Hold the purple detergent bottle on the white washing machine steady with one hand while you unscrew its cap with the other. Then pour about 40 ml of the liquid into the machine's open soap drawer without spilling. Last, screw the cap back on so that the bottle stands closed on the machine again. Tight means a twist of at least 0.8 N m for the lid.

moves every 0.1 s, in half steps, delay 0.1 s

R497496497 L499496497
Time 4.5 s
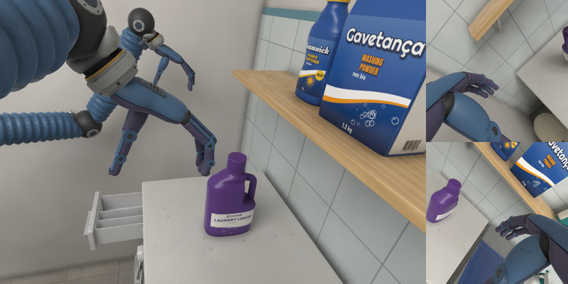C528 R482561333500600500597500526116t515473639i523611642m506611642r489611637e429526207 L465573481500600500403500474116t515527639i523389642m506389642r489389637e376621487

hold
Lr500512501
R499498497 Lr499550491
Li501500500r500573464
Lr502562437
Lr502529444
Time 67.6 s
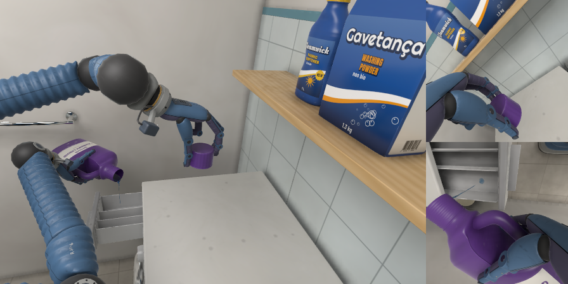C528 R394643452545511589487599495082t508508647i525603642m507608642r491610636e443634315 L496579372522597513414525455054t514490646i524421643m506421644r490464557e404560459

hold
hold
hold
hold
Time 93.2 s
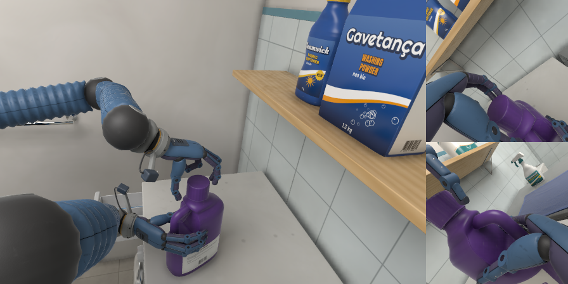C528 R494633376586501552551507415083t509507646i524603642m506607642r490609637e456553282 L496602372523597513414526455082t515508644i524412642m506411642r491469570e405578462

Lt500496499i500505500m500505500
R499496497 Lt500497500i500505500m500505500
Lt500497500i500505500m500505500
Li500505500m500505500
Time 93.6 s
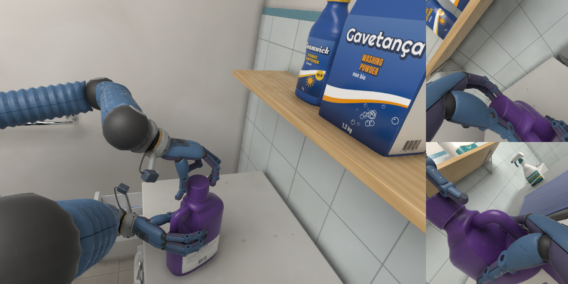C528 R494633376586501552552507415083t509507647i524603642m506606642r490609637e456553282 L496602372522597513414526456074t515506642i524418643m506417642r491469570e405578462

Lt500497501i500501500m500505500
Lt500495501m501500500
Lm500499500
Lt500486503i499510498m500509498r500500499
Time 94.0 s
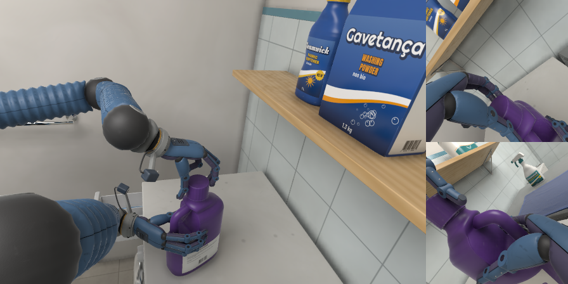C528 R494633376586501552551507415083t509507647i524603642m506607642r490609637e456553282 L496602372522597513414526456068t515503643i524420643m506420643r491469570e405578462

Lt501464504i498522495m499522494r500500496
Lt502442498i497532490m499531488
Lt503442497i496532490m499531488r500500496
Li496533490r500499496
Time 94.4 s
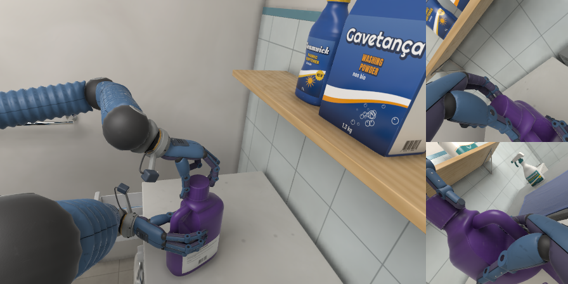C528 R494633376586501552551507415083t509507647i524603642m506607642r490609637e456553282 L496602372523597513414526456059t515494645i524421642m506421642r491469567e405578462

Lm500532487
Lt503449494r500499497
L499496497499498502500r500499497
hold
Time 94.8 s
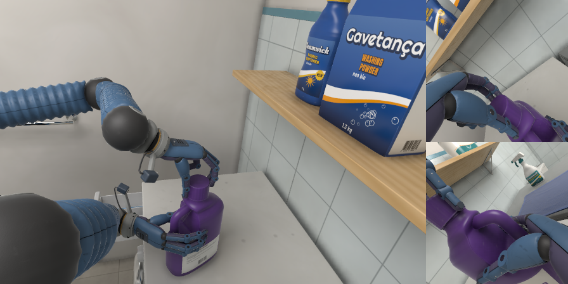C528 R494633376586501552552507415083t509507646i524603642m506606642r490609637e456553282 L496602372523596513414526456054t514490647i524421642m505421642r491467563e405578462

Lt503449495r500499497
hold
L498496499499510502500r500499498
L497496501499522502500
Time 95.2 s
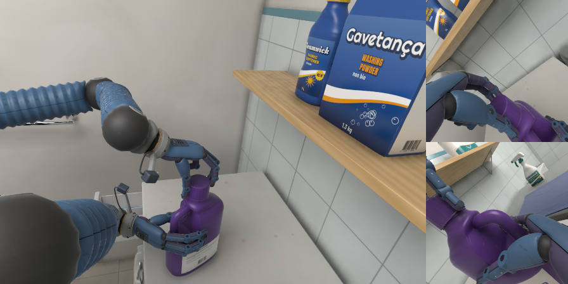C528 R494633376586502552552507415083t509507647i524603642m506607642r490609637e456553282 L496602372522596514415526455056t514491646i524421642m505421643r491466560e406578462

L497498503499540502500m501532488r500498499
L496498505499556502500e457522556
L495498507497574501500
L497498507497588503500
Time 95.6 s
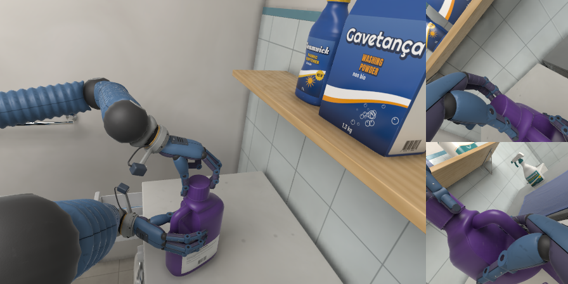C528 R494633376586502552551507415083t510507647i524603642m506607642r490609637e456553282 L496602372525597508406526480056t514491646i524420643m505421643r491464558e400580470

L499500508499590504500e449528553
L500498506499584504500e458508542
L500498504497580503500
R500498496 L503498503497576503500
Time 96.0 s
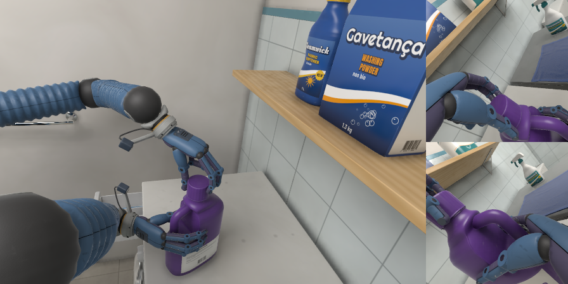C528 R494633376586502551551508414083t510507647i524603642m505607642r490609637e456553282 L496602373523597492411524539056t514491646i524420643m506420643r491464558e389584481

L504498501497574501500
L504498501499572502500t503450496
L504498500499568504500e532538467
L503498497499558504500
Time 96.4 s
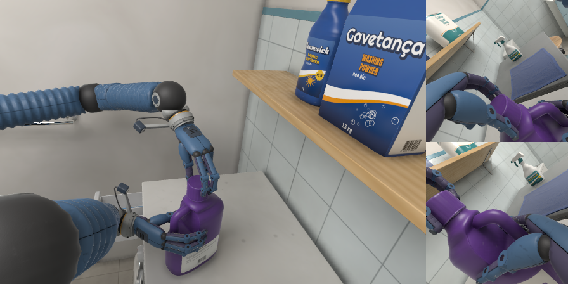C528 R494633376586501552551508415083t510507647i524603642m505606642r490609637e456553282 L496603374516597481443525579055t514491646i524420643m506420643r491464558e389591481

L501498496499548502500
L501498496502538501500
R499496497t504553495r501490501 L501498498502530501500
L499498497501524503500
